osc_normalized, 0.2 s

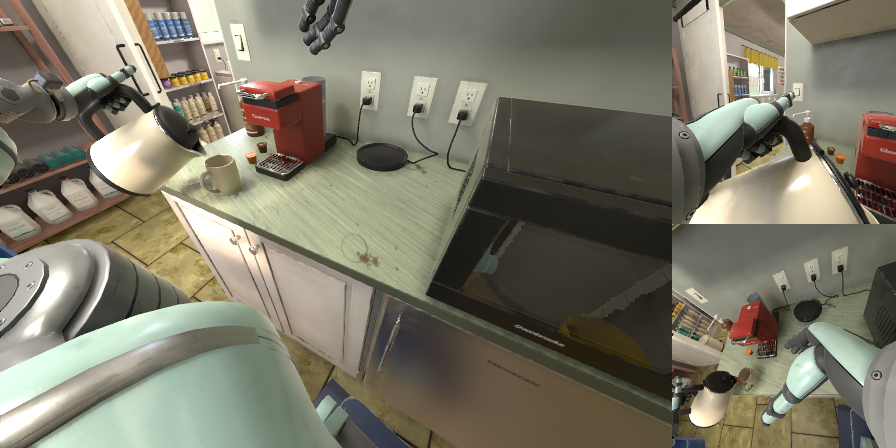R 353 336 419, -27 76 -59, 92 3 -38, 96, tips 15 -12 123, 21 106 124, 4 106 125, -13 107 122. L 290 790 238, 75 -3 -66, -44 -77 -47, 0, tips 66 -96 79, 22 -38 66, 5 -37 62, -12 -36 54. Camera 113 54 417, 57 46 -68, 63 -78 -1

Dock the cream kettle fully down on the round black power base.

[0.000, 0.000, 0.000, 0.000, 0.000, 0.000, -1.00, 0.000, 0.000, 0.000, 0.000, 0.000, 0.000, 0.000, 0.000, 0.000, 0.000, 0.000, 0.000, 0.000, 0.000, 0.000, 0.000, 0.000, 0.000, 1.00, 0.000, 0.000, 0.000, -0.001, 0.007, -0.006, 0.000, 0.003, -0.006, 0.000, 0.000, 0.000]
